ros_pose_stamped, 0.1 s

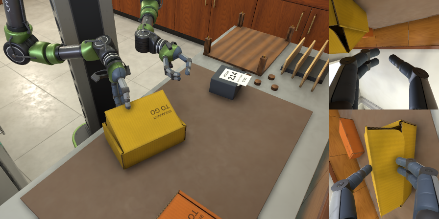R 450 -57 139, 71 -12 -69, -70 -1 -71, 50, tips 0 -34 145, 12 32 146, -12 35 147. L 426 186 169, 97 -12 -22, 17 97 18, 19, tips 0 19 145, 12 -18 147, -12 -17 146. Base. Camera 1080 -267 733, -63 36 -68, 50 87 0
right_pose: {position: {x: 0.4503, y: -0.0567, z: 0.1389}, orientation: {x: -0.638, y: 0.663, z: -0.315, w: 0.232}}
right_gripper: {position: 0.0502}
right_thumb: {thumb_x: 0.0000, thumb_y: -0.0337, thumb_z: 0.1452}
right_index: {index_x: 0.0115, index_y: 0.0321, index_z: 0.1464}
right_middle: {middle_x: -0.0115, middle_y: 0.0352, middle_z: 0.1467}
left_pose: {position: {x: 0.4256, y: 0.1856, z: 0.1695}, orientation: {x: 0.123, y: 0.772, z: 0.020, w: 0.623}}
left_gripper: {position: 0.0190}
left_thumb: {thumb_x: 0.0000, thumb_y: 0.0187, thumb_z: 0.1454}
left_index: {index_x: 0.0115, index_y: -0.0176, index_z: 0.1465}
left_middle: {middle_x: -0.0115, middle_y: -0.0173, middle_z: 0.1462}
base: {forward: 0.0000, left: 0.0000, turn_left: 0.000}

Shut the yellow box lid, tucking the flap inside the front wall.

right_pose: {position: {x: 0.4547, y: -0.0567, z: 0.1357}, orientation: {x: -0.614, y: 0.645, z: -0.360, w: 0.279}}
right_gripper: {position: 0.0331}
right_thumb: {thumb_x: 0.0000, thumb_y: -0.0288, thumb_z: 0.1442}
right_index: {index_x: 0.0115, index_y: 0.0290, index_z: 0.1454}
right_middle: {middle_x: -0.0115, middle_y: 0.0290, middle_z: 0.1456}
left_pose: {position: {x: 0.4257, y: 0.1856, z: 0.1691}, orientation: {x: 0.123, y: 0.771, z: 0.020, w: 0.624}}
left_gripper: {position: 0.0189}
left_thumb: {thumb_x: 0.0000, thumb_y: 0.0192, thumb_z: 0.1446}
left_index: {index_x: 0.0115, index_y: -0.0175, index_z: 0.1465}
left_middle: {middle_x: -0.0115, middle_y: -0.0168, middle_z: 0.1463}
base: {forward: 0.0001, left: 0.0000, turn_left: 0.000}
